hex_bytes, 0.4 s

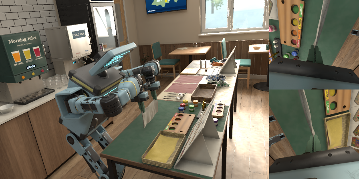R -15 588 1253, 13 99 -7, 88 -15 -44, 2. L 79 587 1437, 13 99 -7, -87 15 46, 2. Base. Camera 769, -4 33 94, 99 12 0

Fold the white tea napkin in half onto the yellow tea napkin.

55998B822759809802FFFAA26768148AA7F4801FFF800800800
